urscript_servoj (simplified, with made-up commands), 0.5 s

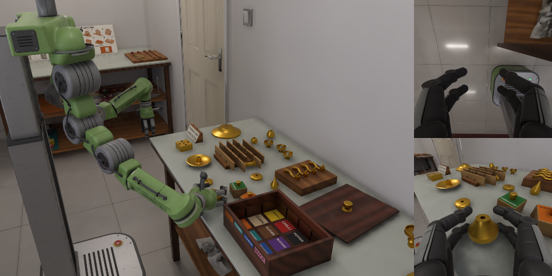R joints 62 -4 60 26 115 -131 33, 454 -421 810, 65 68 -34, 72 -69 0, 36, tips 18 -26 147, 18 26 147, -18 33 147, -18 -33 147. L joints 25 -25 59 74 52 -138 118, 402 343 741, 0 0 -100, 0 -100 0, 57, tips 18 36 147, 18 -37 147, -18 -37 147, -18 37 147. Torso joints 620. Base. Camera 53 -1381 1495, 34 84 -42, 92 -38 -2
right: servoj([1.0825, -0.0719, 1.0542, 0.4481, 2.0020, -2.2841, 0.5814])
right: rq_move(181)
right: set_thumb([0.018, -0.026, 0.147])
right: set_index([0.018, 0.026, 0.147])
right: set_middle([-0.018, 0.033, 0.147])
right: set_ring([-0.018, -0.033, 0.147])
left: servoj([0.4277, -0.4425, 1.0297, 1.2926, 0.9111, -2.4021, 2.0542])
left: rq_move(139)
left: set_thumb([0.018, 0.036, 0.147])
left: set_index([0.018, -0.037, 0.147])
left: set_middle([-0.018, -0.037, 0.147])
left: set_ring([-0.018, 0.037, 0.147])
set_torso([0.620])
set_base([0.000, 0.000, 0.0000])

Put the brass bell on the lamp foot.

right: servoj([1.0857, -0.0662, 1.0496, 0.4443, 2.0012, -2.2872, 0.5791])
right: rq_move(117)
right: set_thumb([0.018, -0.042, 0.147])
right: set_index([0.018, 0.042, 0.147])
right: set_middle([-0.018, 0.009, 0.138])
right: set_ring([-0.018, -0.010, 0.138])
left: set_thumb([0.018, 0.037, 0.147])
set_base([0.000, 0.000, 0.0001])
